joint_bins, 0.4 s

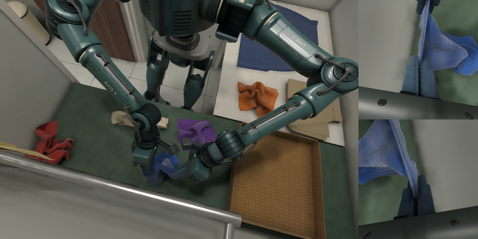R joints 101 -12 -118 65 80 -50 -13, 572 148 957, 53 18 -83, 82 13 55, 2. L joints 97 65 -113 105 90 -29 -52, 545 241 967, 54 -45 -71, -83 -13 -54, 2. Torso joints 414. Base. Camera 577 235 1530, -34 -11 -93, -41 91 5

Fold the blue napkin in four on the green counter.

111 128 126 119 89 144 138 0 115 122 125 121 83 154 156 12 127 128 128 128
